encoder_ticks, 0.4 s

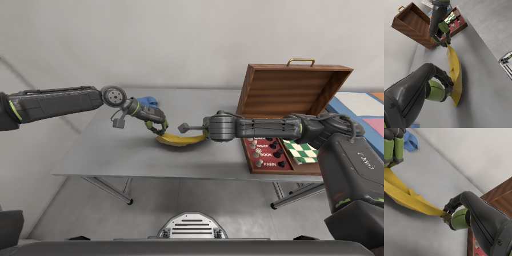R joints 78 32 -86 126 39 -96 90, 437 -64 92, 7 -1 -100, 100 -1 7, 0, tips 15 41 123, 24 56 125, 6 56 125, -10 43 56, -22 42 51. L joints 103 52 -113 105 117 -43 -38, 454 143 98, 1 -1 -100, -22 97 -1, 0, tips 15 -42 123, 23 -54 125, 7 -54 124, -10 -43 56, -22 -41 51. Torso joints 345. Base. Head 0 49. Camera 101 1 531, 66 0 -75, 0 -100 0
2934,2411,1066,3478,2492,961,3075,0,15,41,123,24,56,125,6,56,125,-10,43,56,-22,42,51,3225,2638,759,3245,3380,1558,1615,0,15,-42,123,23,-54,125,7,-54,124,-10,-43,56,-22,-41,51,345,0,0,2048,2047,2602

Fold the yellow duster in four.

2956,2428,1091,3459,2525,975,3039,0,17,57,116,22,47,122,5,47,120,-10,43,56,-21,42,52,3306,2638,691,3298,3245,1637,1903,0,17,-58,116,22,-46,122,6,-46,121,-10,-44,56,-21,-41,51,345,0,0,2048,2047,2602
